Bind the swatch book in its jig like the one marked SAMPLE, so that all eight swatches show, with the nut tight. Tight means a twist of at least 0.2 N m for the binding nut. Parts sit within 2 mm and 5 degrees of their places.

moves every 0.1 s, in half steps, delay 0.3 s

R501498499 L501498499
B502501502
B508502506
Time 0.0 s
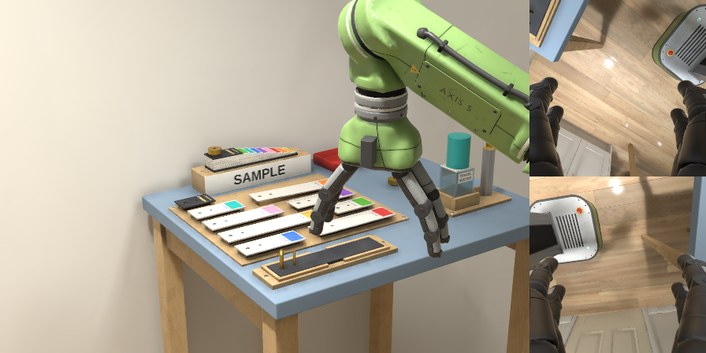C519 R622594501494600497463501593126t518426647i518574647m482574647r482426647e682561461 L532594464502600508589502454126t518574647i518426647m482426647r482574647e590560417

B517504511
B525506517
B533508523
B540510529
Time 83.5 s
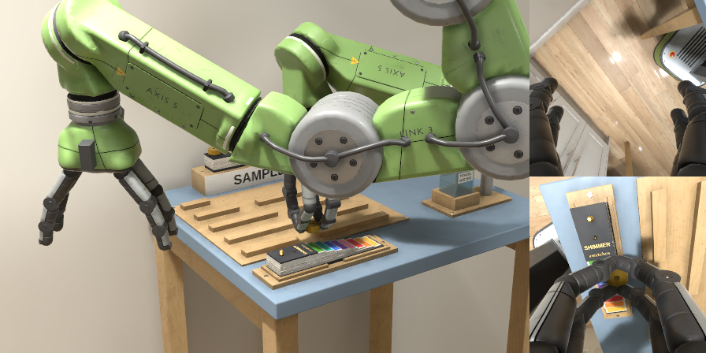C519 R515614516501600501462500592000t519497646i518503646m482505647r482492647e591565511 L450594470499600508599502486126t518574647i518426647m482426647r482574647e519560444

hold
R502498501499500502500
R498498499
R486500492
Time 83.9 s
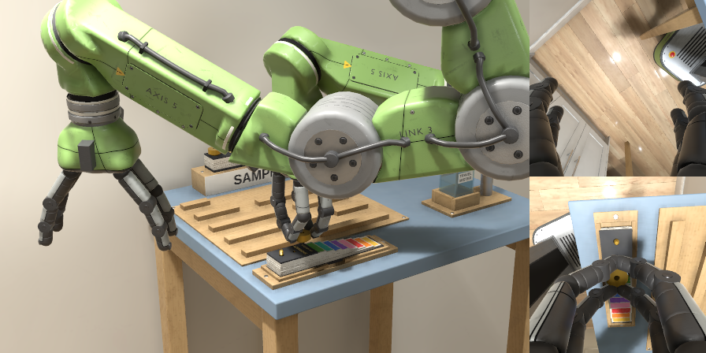C519 R512614510501600501455500589000t519497646i518503646m482505647r482492647e588565509 L450594470499600508599502486126t518574647i518426647m482426647r482574647e519560444

R473500486
R467500482
R468500483
R479502488
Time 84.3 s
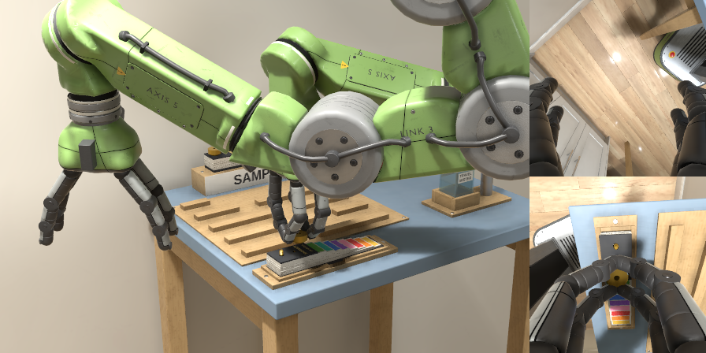C519 R510614509500600500454500589000t519497646i518503646m482505647r482492647e587565509 L450594470499600508599502486126t518574647i518426647m482426647r482574647e519560444

R492502494
R501504498
R503504500
R504506501
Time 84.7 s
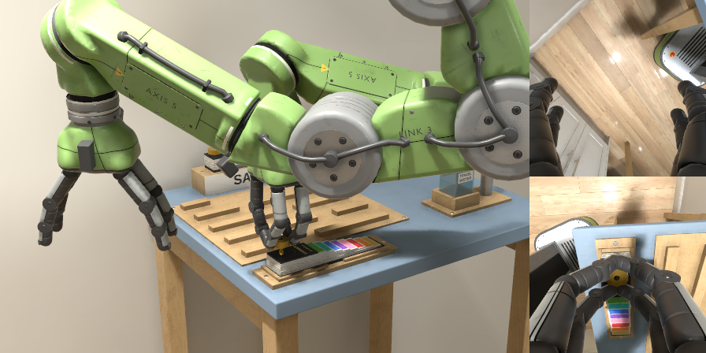C519 R504615506501600500454500589000t519497646i518503646m482505647r482492647e580564508 L449594470499600508599502486126t518574647i518426647m482426647r482574647e519560444

R503506500499506502500
R502504501500542500500
R502502501500582500500
R500498500500602500500
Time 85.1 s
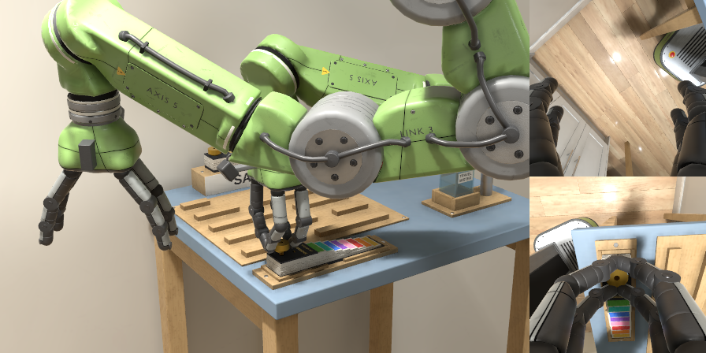C519 R504616506500600500455500589000t519497646i518503646m482505647r482492647e580565508 L450594470499600508599502486126t518574647i518426647m482426647r482574647e519560444

R503500500500606500500
R500500500500608500500
R500500500500608500500
R500498500500608500500t499506497i500493497m500494497r500504498
